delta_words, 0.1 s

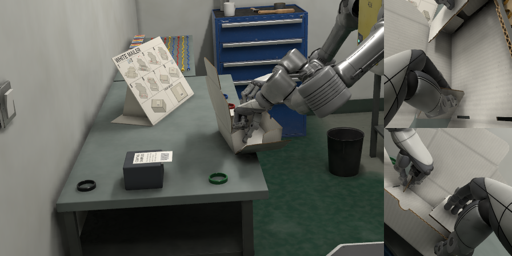R 199 621 1799, -32 91 -25, -84 -39 -37, 63, tips 12 11 134, 25 90 135, 6 90 135, -11 90 131. L 129 661 1627, -30 93 -21, 61 2 -79, 0, tips 17 -41 133, 18 -54 134, 7 -48 68, -11 -47 60. Base. Camera 1580, -2 35 94, 100 6 0

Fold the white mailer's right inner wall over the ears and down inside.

R right 9 up 1 away 3 tipaway 4 ccw 5 tipright 6 open 2t500499500i500501500m501501501r500501500 L left 2 near 1 tipaway 0t504467483i506527485m500500500r500500500 B500500500
